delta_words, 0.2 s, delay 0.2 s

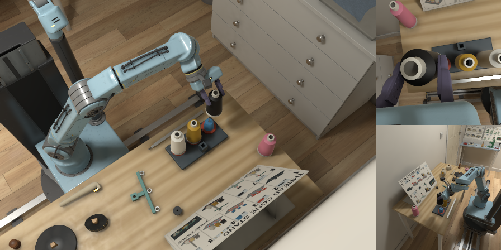R 62 996 613, 43 72 -54, -78 0 -62, 48. Base. Camera 1228, -1 88 47, 100 1 0

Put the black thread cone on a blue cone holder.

R left 14 down 1 cw 1 close 9 B500500500
